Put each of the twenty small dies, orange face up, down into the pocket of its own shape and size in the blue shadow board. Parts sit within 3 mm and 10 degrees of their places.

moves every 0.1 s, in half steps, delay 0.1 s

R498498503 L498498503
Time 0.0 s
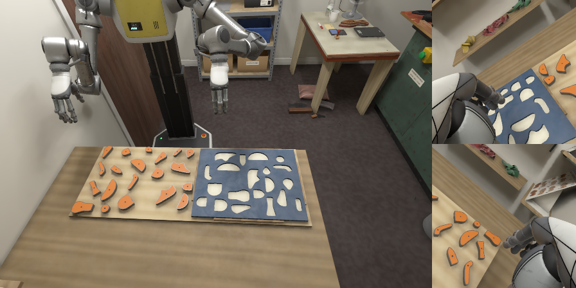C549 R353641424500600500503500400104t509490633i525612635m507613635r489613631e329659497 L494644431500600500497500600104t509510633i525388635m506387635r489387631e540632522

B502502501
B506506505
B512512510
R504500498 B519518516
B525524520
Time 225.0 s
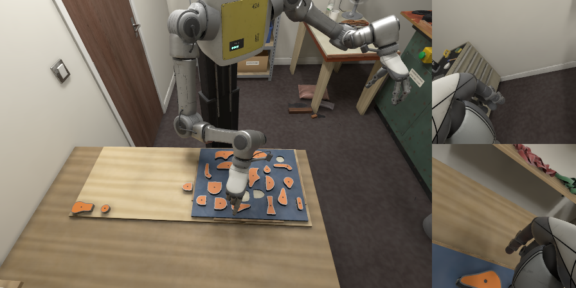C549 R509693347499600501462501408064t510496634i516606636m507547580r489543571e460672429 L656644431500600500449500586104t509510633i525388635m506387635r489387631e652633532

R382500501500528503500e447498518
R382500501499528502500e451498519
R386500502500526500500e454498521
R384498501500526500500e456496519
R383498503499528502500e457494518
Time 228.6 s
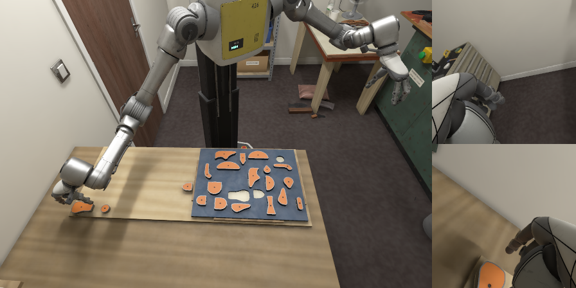C549 R353696349500600500400500509064t510496634i516606636m507547580r489543571e410652430 L656644431500600500449500586104t509510633i525388635m506387635r489387631e652633532

hold
R500514503
R502532501
R502540501
R500534503
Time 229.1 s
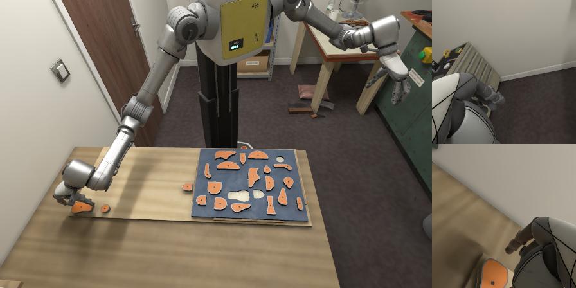C549 R353700349500600500400500509064t510496634i516606636m507547580r489543571e411652430 L656643431500600500449500586104t509510633i525388635m506387635r489387631e652633532

R500526503
R500516503
hold
hold
Ri500499500
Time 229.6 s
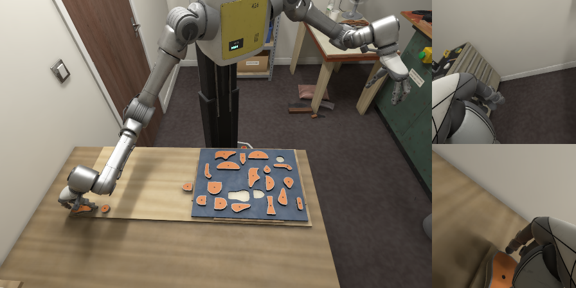C549 R353706349500600500400500509064t510496634i516606636m507547580r489543571e412653429 L656643431500600500449500586104t509510633i525388635m506387635r489387631e652633532

Rt501504500i500495500
Rt501507500i500492500
Rt502510500i500495500
Rt501503500i500496500
Rt499500500i500498500
Rt499503501i500492501m500500498r500500499
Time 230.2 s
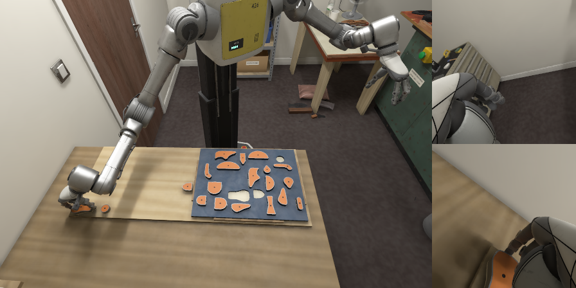C549 R353706349500600500400500509055t511502634i516600635m507547580r489543571e412653429 L656644431500600500449500586104t509510633i525388635m506387635r489387631e652633532

Rt500510501i501488501m500500496r500500497
Rt500512501i500488501
R502492504t500512500m500500496r500500497
R502482504t500512500m500500497r500500497
R500468503t500512500m500500497r500500497
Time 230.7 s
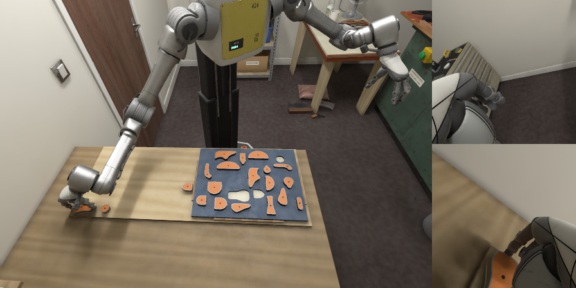C549 R353705349500600500400500509054t511502634i516597636m507547576r489543568e412653430 L656644431500600500449500586104t509510633i525388635m506387635r489387631e652633532

R500458503t500511500i501489500m500500497r500500497
R509460504498496499500t500511500m500500497r500501497
R519468504498490499500t500511500m500500497r500501497
R535476504500482500500t499511501m500500497r500501497e492508527
R548482506502474501500t500511501m500501497r500501498
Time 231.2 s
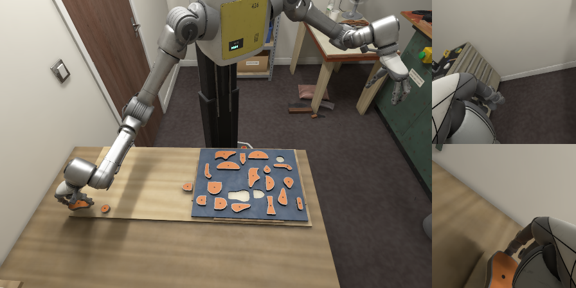C549 R355697349500600499400500505054t511502634i517597636m507547571r489544563e411653432 L656643431500600500449500586104t509510633i525388635m506387635r489387631e652633532

R560488507500468500500t500511501r500501498
R565492506500462500500t500512501r500502499
R570496507501460498500t500512501m500501499
R570498507500462497500t500512501
R570498507500460497500t500512500
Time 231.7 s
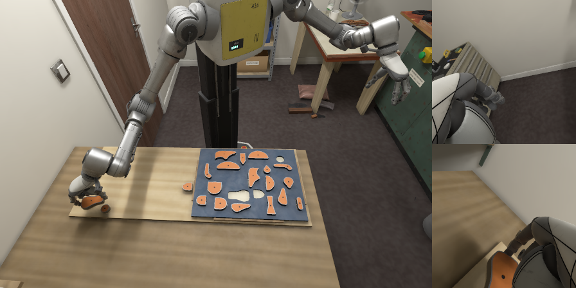C549 R371695350499600500403499475054t511502634i517597636m507548568r489546561e410658444 L656643431500600500449500586104t509510633i525388635m506387635r489387631e652633532

R570498507500460500500t500512500e493504540
R570498507500460500500t500512500
R570498507500462497500t500511501
R570498507500462497500t500511501
R571498505500460497500t500511501
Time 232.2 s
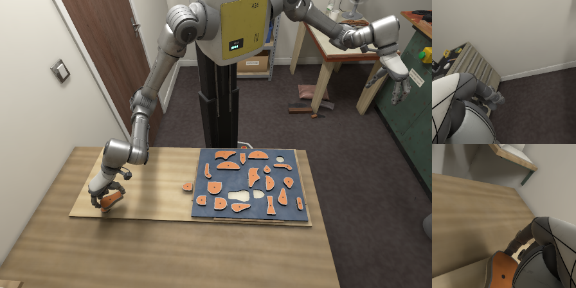C549 R389695351499600500418499443054t511502634i517597636m507549568r489547561e409659454 L656644431500600500449500586104t509510633i525388635m506387635r489387631e652633532

R570498507498460499500t500512500
R570498507500460500500t500512500
R570498507501460498500t500511500e485490514
R568498506500460497500t500511501e482488511
R568498506500462497500t500511501e486490509
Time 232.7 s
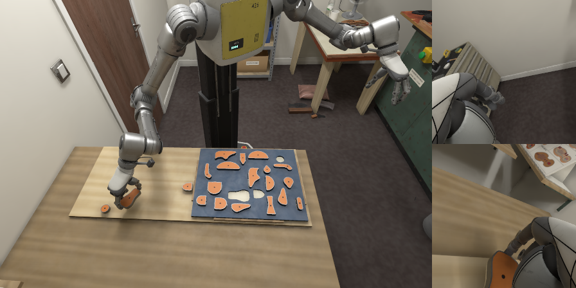C549 R408695353499600500444500417054t511502634i517597636m507549568r489547561e407659460 L656644431500600500449500586104t509510633i525388635m506387635r489387631e652633532

R568498506498462499500t500511501e488490503
R569496504498460499500t500512501
R571498505501460498500t500512500
R570498507501460498500t500512500
R568498506500460497500t500511500
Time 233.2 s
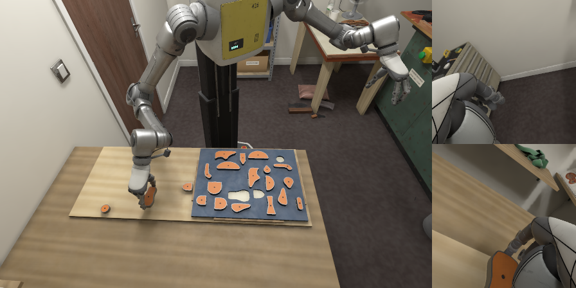C549 R429695354499600500480500402054t511502634i517597636m507549568r489547561e403655461 L656644431500600500449500586104t509510633i525388635m506387635r489387631e652633532

R568498506498460499500t500511501
R568498506500460500500t500511501
R570498507501460498500t500511501
R569498504500462497500t501512501
R569498504500462497500t501512500
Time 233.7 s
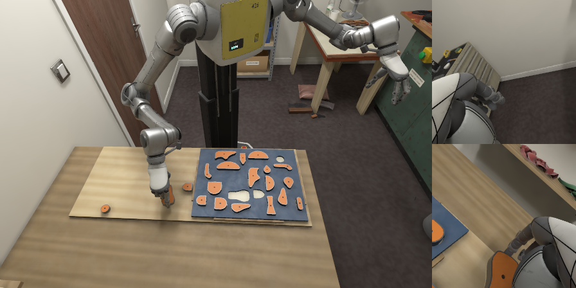C549 R445695355499600500513500401055t511502634i517597636m507549568r489547561e400653458 L656644431500600500449500586104t509510633i525388635m506387635r489387631e652633532

R568496506500460497500t501512500
R568496506500460500500t501511500
R568496506500460500500t501511501
R569496504500460497500t501511501
R569498504500460497500
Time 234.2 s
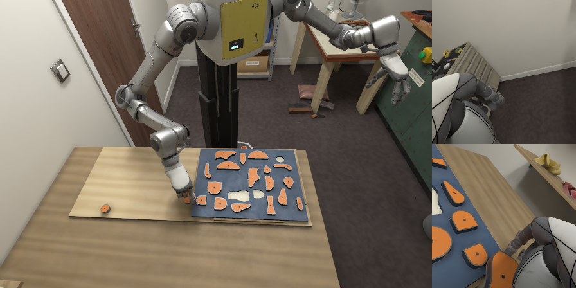C549 R464695356499600500548500412055t511502634i517597636m507549568r489547561e398649448 L656644431500600500449500586104t509510633i525388635m506387635r489387631e652633532

R569498504501462498500
R569498504500462500500
R568496506500460500500
R568496506501460498500
R569496504501462498500
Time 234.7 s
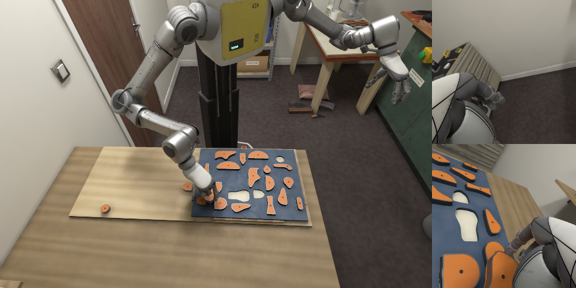C549 R483695358499600499576500435055t511502634i517597636m507549568r489547561e400644434 L656644431500600500449500586104t509510633i525388635m506387635r489387631e652633532

R569496504500462497500
R568496503500460497500
R566496505501460498500
R564498505500464500500
R556502505500468500500
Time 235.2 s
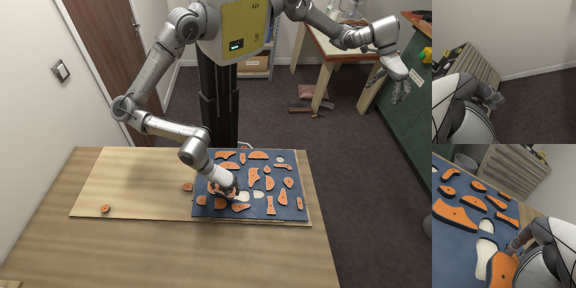C549 R501695359500600500594500466055t511502634i517597636m507549568r489547561e407641418 L656644431500600500449500586104t509510633i525388635m506387635r489387631e652633532

R545508503500476500500
R533512502500482497500
R520516503500488497500
R512516501500492500500
R503510502500496500500
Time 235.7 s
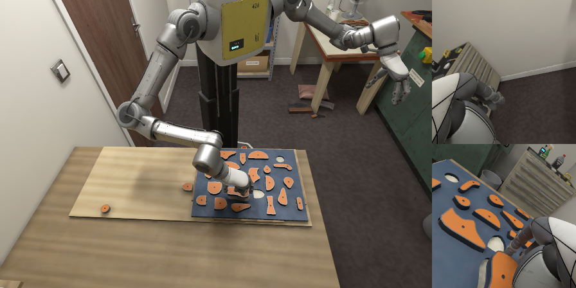C549 R513699359500600500599500487055t511502634i517597636m507549568r489547561e416641409 L656644431500600500449500586104t509510633i525388635m506387635r489387631e652633532

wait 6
R499498502
hold
R499498502
hold
hold
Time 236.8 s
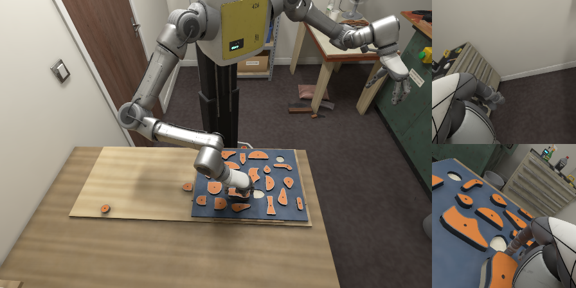C549 R513700359500600500599500488055t511502634i517597636m507549568r489547561e416642409 L656644431500600500449500586104t509510633i525388635m506387635r489387631e652633532

R499500502
R499504502
R500508503
R500510503
R499510502
R499510502
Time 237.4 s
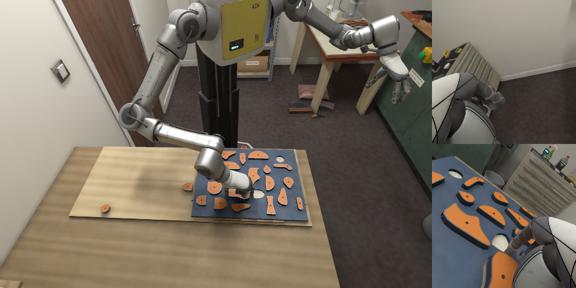C549 R513702359500600500599500489055t511502634i517597636m507549568r489547561e417642410 L656644431500600500449500586104t509510633i525388635m506387635r489387631e652633532

R499508502
hold
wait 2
R500500503t501506500i500495500
Rt500499500i500499500
R499498502i500501500
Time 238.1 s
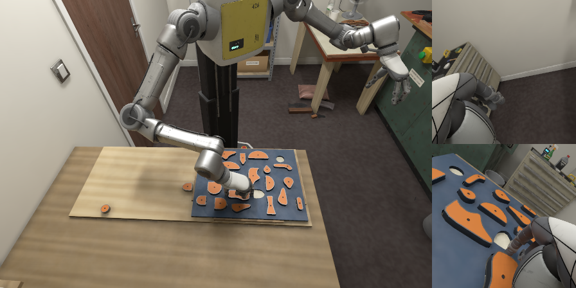C549 R513704359500600500599500488055t511502634i517597636m507549568r489547561e417643410 L656644431500600500449500586104t509510633i525388635m506387635r489387631e652633532

hold
Rt500500501i500501500
Rt500499500i500501500
Rt500498500i500502500
hold
R499494502i500504500m500499504r500499503
R499486502m500499506r500498506
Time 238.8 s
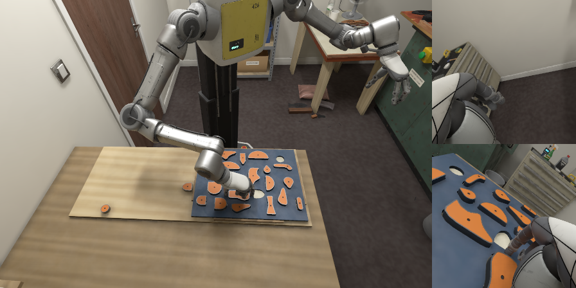C549 R513704359500600500599500488060t510498634i517601636m507548568r489546561e417643410 L656644431500600500449500586104t509510633i525388635m506387635r489387631e652633532

R499476502m500500506r500497507
R500468503m500500507r500498507
R492466501500502500500t500502500i499496500m500499507r500499505
R478468499500504500500t501505500i500493500
R457474498500506500500t502508500i500490500
